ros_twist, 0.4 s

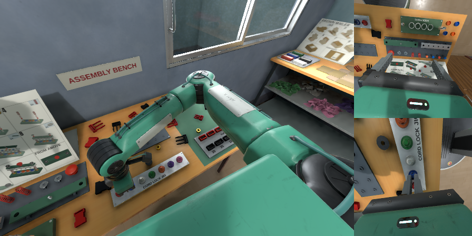R 341 61 46, -1 0 -100, -99 -10 1, 7. L 386 401 286, -1 0 -100, 0 100 0, 110. Base. Camera 126 -31 569, 61 -29 -74, -42 -91 0

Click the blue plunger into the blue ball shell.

right_twist: {linear: {x: -0.001, y: 0.001, z: -0.011}, angular: {x: 0.00, y: 0.00, z: 0.00}}
right_gripper: {position: 0.000}
left_twist: {linear: {x: 0.000, y: 0.000, z: 0.000}, angular: {x: 0.00, y: 0.00, z: 0.00}}
left_gripper: {position: 0.110}
cmd_vel: {linear: {x: 0.000, y: 0.000}, angular: {z: 0.000}}
